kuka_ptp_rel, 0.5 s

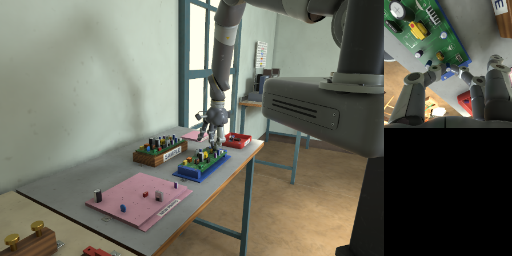R joints -20 64 -20 86 23 38 -33, 672 67 52, 5 1 -100, 99 12 5, 6, tips 0 -15 175, 30 103 174, 0 14 177, -30 94 176. Torso joints 917. Base. Camera -321 455 419, 93 -26 -26, -27 -96 1

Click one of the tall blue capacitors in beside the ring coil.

PTP_REL {A1 0.15, A2 0.50, A3 0.23, A4 -0.18, A5 0.21, A6 -0.43, A7 0.03}
GRIP(0.0)
